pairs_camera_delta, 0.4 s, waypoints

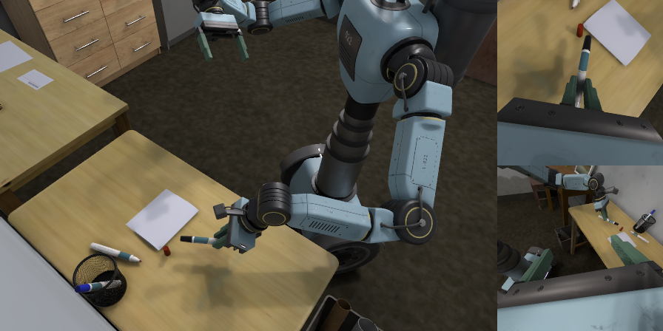R -59 -304 937, 32 93 -16, -80 18 -57, 110. L -72 182 822, -60 49 63, 8 -74 66, 14. Camera 802, 2 -65 -76

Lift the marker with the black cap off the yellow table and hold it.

R: position x=-3 y=+69 z=-16 rotation rx=+4.4 ry=-0.6 rz=+4.2 grip=-14 | L: position x=+10 y=-45 z=-9 rotation rx=-5.1 ry=+7.8 rz=+13.8 grip=-14
